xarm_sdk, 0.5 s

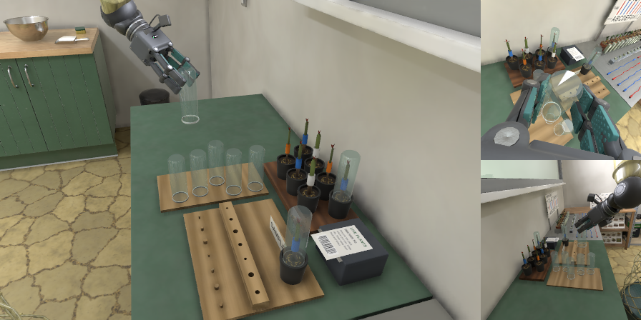R 690 -147 348, 14 -77 -62, -98 -18 -1, 45. Base. Camera 133 -760 644, 66 51 -55, 62 -79 1
arm.set_servo_cartesian([689.9, -147.1, 347.9, -179.2, -51.5, -80.5])
arm.set_gripper_position(343)
base.move(0.0, 0.0, 0.0)

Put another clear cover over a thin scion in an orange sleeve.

arm.set_servo_cartesian([752.9, -255.4, 352.0, -179.1, -51.4, -75.7])
arm.set_gripper_position(334)
base.move(-0.1, 0.0, 0.0)
